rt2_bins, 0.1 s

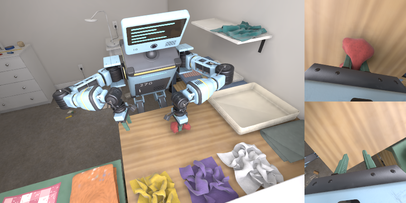R 426 -231 852, 6 16 -98, 94 -35 0, 44. L 483 51 786, 0 0 -100, -100 -8 0, 17. Base. Camera 1044 -200 1488, -76 15 -63, 26 96 -8

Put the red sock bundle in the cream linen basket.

0 128 128 128 128 128 128 154 130 136 145 129 127 130 235 128 128 128
